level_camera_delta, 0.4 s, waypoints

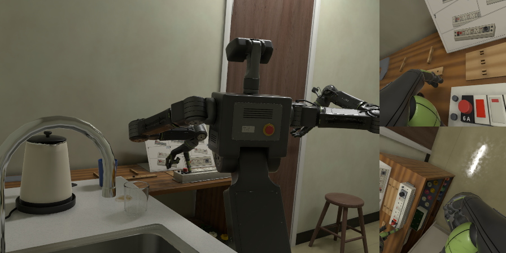R 505 203 1769, -93 33 -13, 26 88 41, 96, tips 15 -12 123, 21 106 124, 4 106 125, -13 107 122, -28 104 102. L -25 466 1804, 0 100 1, 89 0 -45, 96, tips 16 12 123, 24 -106 124, 7 -106 125, -10 -40 66, -22 -39 60. Base. Camera 534, 1 14 99, 100 -6 0

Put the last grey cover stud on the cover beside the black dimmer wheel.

R500500500500500500500t500500500i500500500m500500500r500500500l500500500 L499493510500500500499t500500500i500500500m500499500r500500500l500500500 B500500500
